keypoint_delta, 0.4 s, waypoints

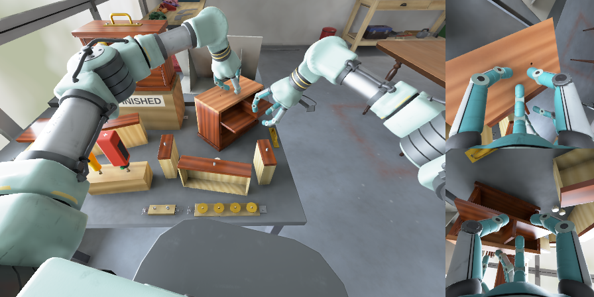R 141 372 506, -43 87 24, -72 -16 -68, 44, tips 0 -30 146, 26 15 147, -27 16 147. L 39 331 623, 28 88 39, 51 -48 72, 30, tips 0 23 147, 19 -11 147, -20 -12 147. Base. Head 13 47. Camera 1323, 0 73 68, 100 0 0

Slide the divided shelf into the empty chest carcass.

R503507494488489509504496523t500506500i496498500m505497500 L500511502504497507493506491t500500500i504494502m495489503 B500500500
